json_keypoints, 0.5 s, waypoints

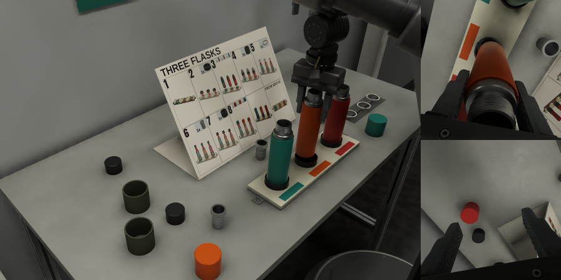R 437 -381 272, 1 0 -100, -70 71 0, 73. L 341 31 171, 0 0 -100, 96 -28 0, 52. Base. Camera 305 910 687, 26 -77 -58, -95 -33 0
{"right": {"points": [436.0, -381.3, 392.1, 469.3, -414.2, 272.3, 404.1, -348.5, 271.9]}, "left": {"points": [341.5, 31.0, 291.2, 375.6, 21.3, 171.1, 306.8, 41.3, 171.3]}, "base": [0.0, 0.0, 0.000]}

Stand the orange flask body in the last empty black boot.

{"right": {"points": [437.3, -381.0, 392.2, 469.8, -414.1, 272.2, 404.7, -348.3, 272.1]}, "left": {"points": [335.1, 30.1, 275.1, 365.8, 21.0, 155.1, 304.7, 38.8, 155.0]}, "base": [-0.2, 0.0, 0.001]}
